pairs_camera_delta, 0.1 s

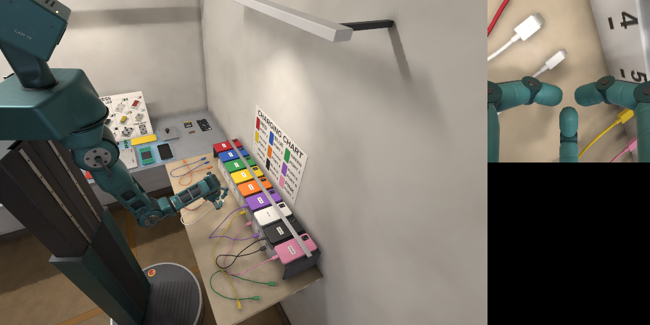R -115 191 1218, 35 50 79, 86 15 -48, 15, tips 0 -16 136, 13 8 137, -14 8 136. Base. Camera 1016, 3 -74 -67

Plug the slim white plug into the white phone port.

position x=-15 y=+6 z=+23 rotation rx=+0.1 ry=-1.7 rz=-0.8 grip=+1 thumb thumb_x=+0 thumb_y=+0 thumb_z=+0 index index_x=+0 index_y=+0 index_z=+0 middle middle_x=+0 middle_y=+0 middle_z=+0 | base forward=+0 left=+0 turn_left=+0.0
